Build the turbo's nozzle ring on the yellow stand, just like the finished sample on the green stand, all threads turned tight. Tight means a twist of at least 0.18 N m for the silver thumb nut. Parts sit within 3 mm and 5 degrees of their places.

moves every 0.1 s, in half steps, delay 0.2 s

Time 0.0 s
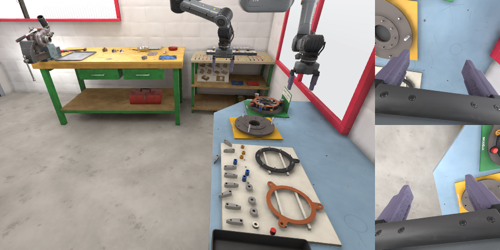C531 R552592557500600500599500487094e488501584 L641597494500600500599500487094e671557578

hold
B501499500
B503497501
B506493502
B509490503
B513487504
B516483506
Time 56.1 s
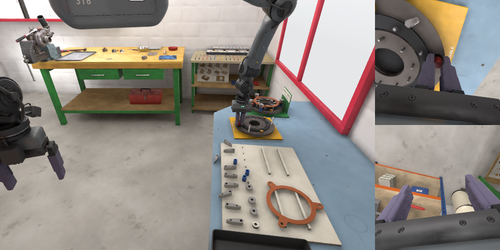C531 R409592339500600500595500530094e340501337 L568644488500600500400500505015e582503466

hold
hold
hold
L500494500
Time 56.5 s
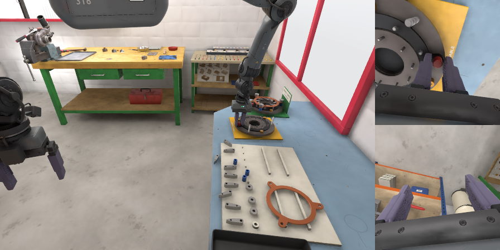C531 R409592339500600500595500530094e340501337 L568644488500600500400500505023e582503466

L500486500
L500468500
L497452496500498500500
L492450485500490500500
L481458469500482500504
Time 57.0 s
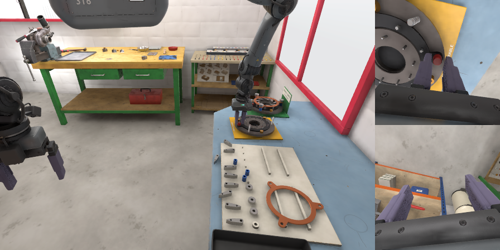C531 R409592339500600500595500530094e340501337 L568639488500600500400500505023e584496466

L461476446500468500500
L445494424498454502500
L437508409498448502500
L436518405500446500500
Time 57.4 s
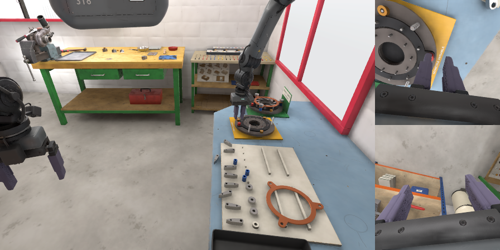C531 R409592339500600500595500530094e340501337 L564631481501600500400501491023e585490466

L444530418502452500500
L455538434500462500500
L471536458500474500500
L482530477500486500500
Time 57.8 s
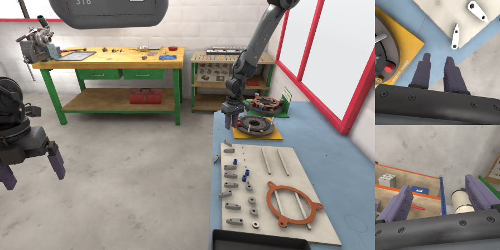C531 R409592339500600500595500530094e340501337 L550635462500600500412500453027e585496464

L492522489500494500500
L498514498
hold
hold
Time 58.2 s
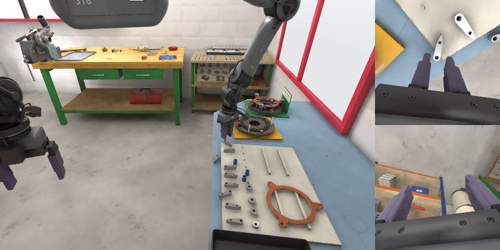C531 R409592339500600500595500530094e340501337 L545642455500600500419500442027e583505461

hold
L500504500
L502508500
L500514500
L500522500
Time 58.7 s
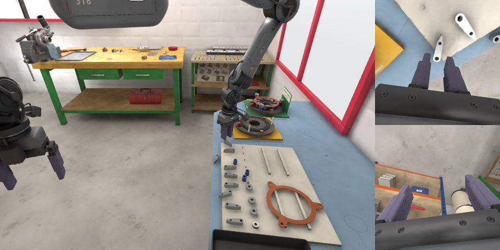C531 R409592339500600500595500530094e340501337 L545643456500600500419500442027e583505461

L500524500
L500520500
L500512502
L500506500
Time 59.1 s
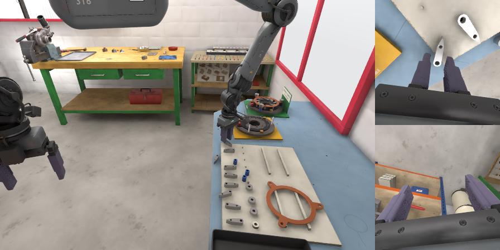C531 R409592339500600500595500530094e340501337 L545647456500600500419500442027e582509460

hold
hold
L500500500500498500474
hold
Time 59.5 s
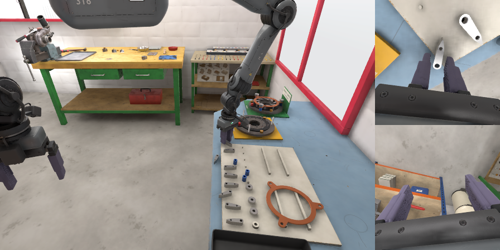C531 R409592339500600500595500530094e340501337 L545649456500600500419500442027e581511460

hold
hold
hold
hold
